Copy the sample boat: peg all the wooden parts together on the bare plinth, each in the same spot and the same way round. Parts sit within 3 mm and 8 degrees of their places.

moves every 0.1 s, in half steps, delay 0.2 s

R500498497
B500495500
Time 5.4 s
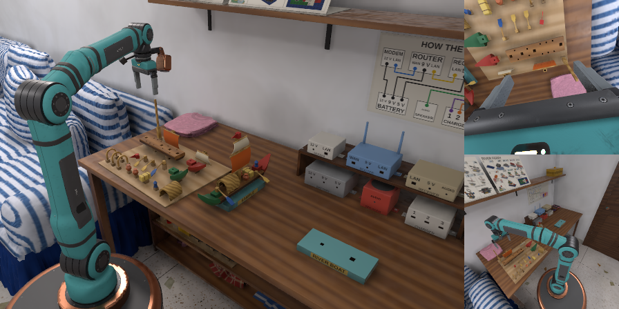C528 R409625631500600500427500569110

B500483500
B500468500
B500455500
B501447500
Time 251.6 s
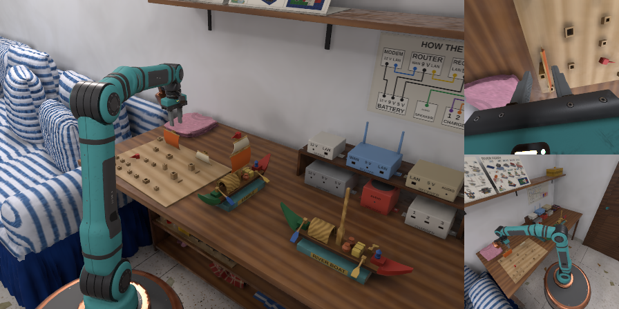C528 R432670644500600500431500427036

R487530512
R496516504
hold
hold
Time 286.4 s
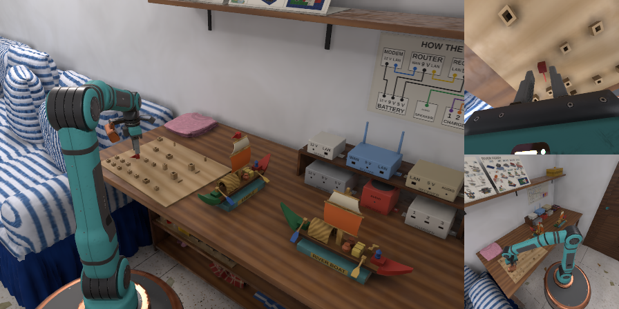C528 R392691619500600500544500410028

hold
hold
R499512497
R499526497
R499534497
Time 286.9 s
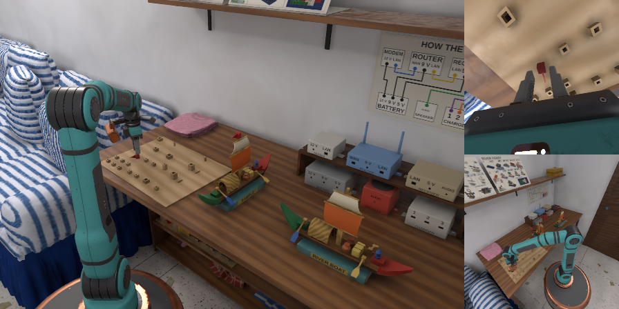C528 R393692619500600500544500410028

R501532498
R502524496
R502514496
hold
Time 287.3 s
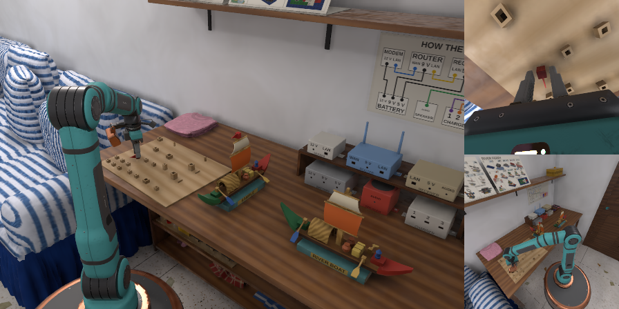C528 R393698619500600500544500410028

R499500497
hold
R499498497500500500472
hold
hold
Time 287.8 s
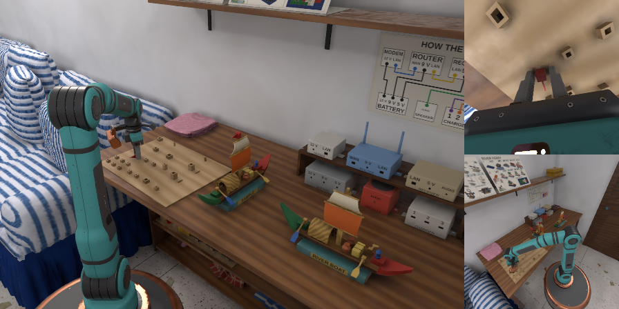C528 R393699619500600500544500410028

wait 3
R501492498
R502482496
R513464486502502501500
R529448472502506501500
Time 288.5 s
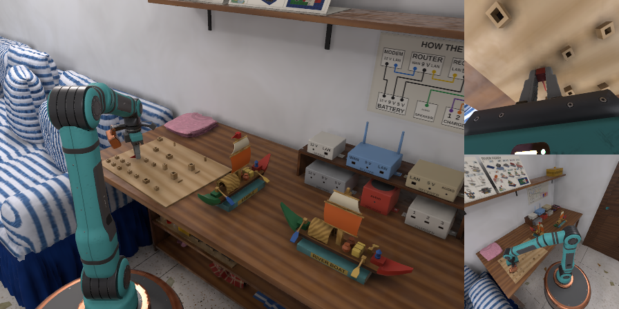C528 R393698619500600500544500410016

R556440449500510500500
R577440430500514500500
R592444414501516498500
R598450405501518498500
